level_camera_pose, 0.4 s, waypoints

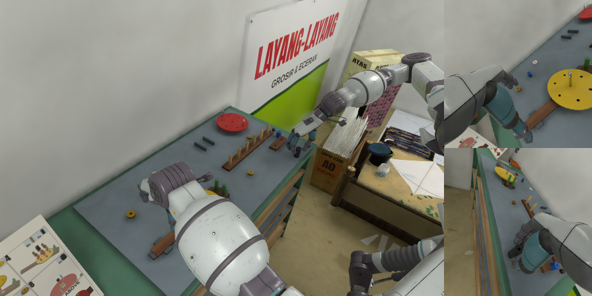R 416 798 1020, 1 100 0, -98 0 -21, 37, tips 22 29 153, 33 86 154, 9 87 154. L -133 676 531, 1 100 0, 65 0 -76, 119, tips 21 14 152, 34 -129 154, 9 -130 155. Base. Camera 1677, 4 63 78, 100 -7 0
R604700505501600500402500479037t500500500i500500500m500500500 L467669383501600500565500424119t500500500i500500500m500500500 B500500500

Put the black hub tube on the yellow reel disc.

R604699505500600500402500479028t500504500i500495500m500496500 Li499499500
